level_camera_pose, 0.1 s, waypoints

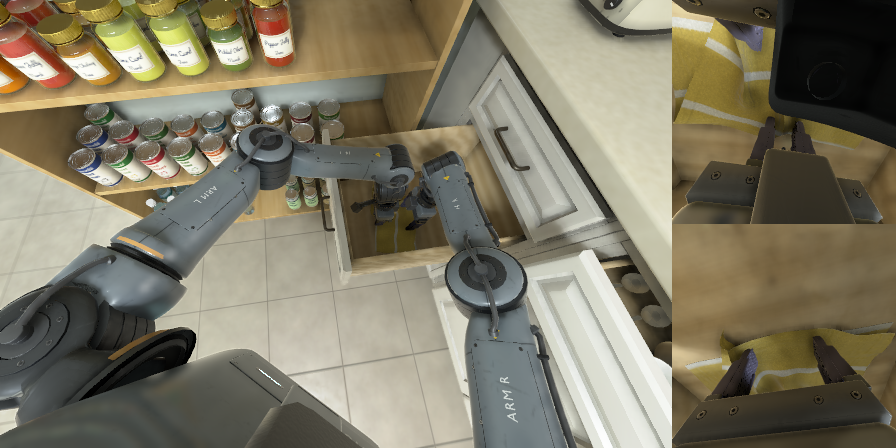R 251 717 308, -15 99 -2, 9 -1 -100, 78. L 148 719 301, 4 100 0, 6 0 -100, 26. Base. Head 31 69. Camera 1184, 0 93 36, 100 0 0
R563679327485599498509499400078 L537680325504600500506500400026 B500500500 E500500

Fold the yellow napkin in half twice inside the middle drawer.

R562680327484599499508500400092 L537680325504600500506500400066
